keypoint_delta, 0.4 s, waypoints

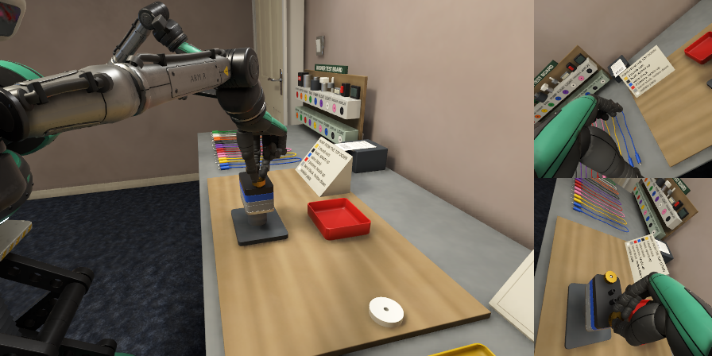R -26 211 532, 1 100 0, 35 0 94, 6, tips 16 36 124, 24 58 126, 6 56 124, -10 40 66, -21 39 60. L -172 97 845, 0 100 0, -98 0 -22, 96, tips 15 12 123, 21 -106 124, 4 -106 125, -12 -107 122, -28 -104 102. Camera 1165, -1 39 92, 100 3 0

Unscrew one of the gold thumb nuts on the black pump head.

R502506499524499499476499504t497501500i500500500m501507504r500500500l500500500 L502501500499499500499500500
